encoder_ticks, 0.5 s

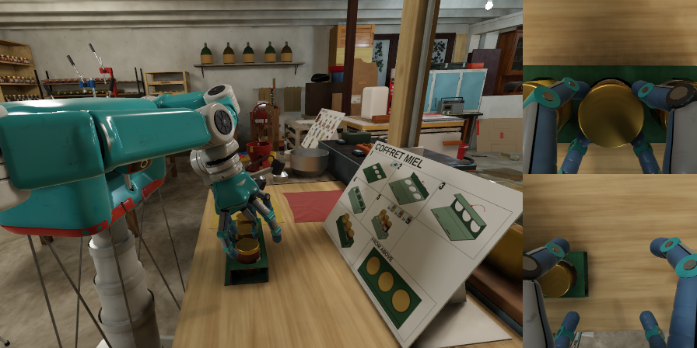R joints 80 68 -70 117 -101 78 14, 480 -241 957, 32 4 -95, -55 -80 -22, 99, tips 0 -56 123, 57 0 123, 0 56 123, -57 0 123. L joints 104 6 -97 81 -98 71 63, 438 -83 863, 33 5 -94, 77 -59 24, 53, tips 0 36 122, 33 0 123, 0 -31 123, -33 0 123. Torso joints 406. Base. Camera 540 -684 1219, -9 95 -31, 100 8 -3
2962,2822,1250,3376,900,2931,2206,99,0,-56,123,57,0,123,0,56,123,-57,0,123,3231,2121,948,2973,932,2855,2770,53,0,36,122,33,0,123,0,-31,123,-33,0,123,406,0,0,2048

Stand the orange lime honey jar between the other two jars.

2962,2822,1250,3376,900,2931,2206,99,0,-56,123,57,0,123,0,56,123,-57,0,123,3230,2120,947,2972,931,2853,2772,74,0,48,123,47,0,123,0,-48,123,-48,0,123,406,0,0,2048
